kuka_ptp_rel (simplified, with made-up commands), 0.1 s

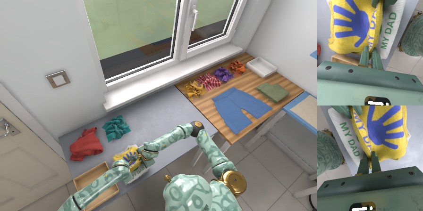R joints 104 18 -81 111 -140 110 147, 506 8 69, 20 16 -97, 98 -3 20, 9. L joints 114 41 -91 125 111 -95 25, 499 110 69, 21 -15 -97, -98 -4 -21, 9. Torso joints 137. Base. Camera 188 162 1049, 49 -37 -79, -56 -83 5

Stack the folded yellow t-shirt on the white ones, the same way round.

R: PTP_REL {A1 0.75, A2 0.08, A3 0.48, A4 -0.33, A5 0.69, A6 0.45, A7 -0.60}
R: GRIP(4.4)
L: PTP_REL {A1 0.91, A2 -0.06, A3 0.16, A4 0.28, A5 0.37, A6 -0.42, A7 0.46}
L: GRIP(6.1)
